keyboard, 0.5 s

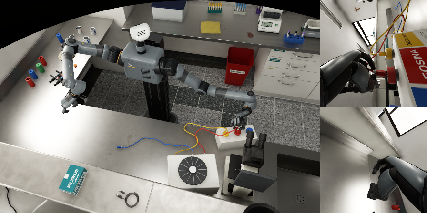R -687 1225 871, -23 96 19, -79 -7 -60, 15, tips 17 24 108, 26 68 109, 6 44 75, -13 40 67. L 428 1336 727, -6 33 -94, 89 44 9, 4, tips 17 -31 107, 25 -60 109, 6 -44 75, -13 -40 66. Base. Camera 1520, -5 82 57, 100 7 0

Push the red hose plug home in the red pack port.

L> x4 thumb 1 -5 0 index 0 7 0
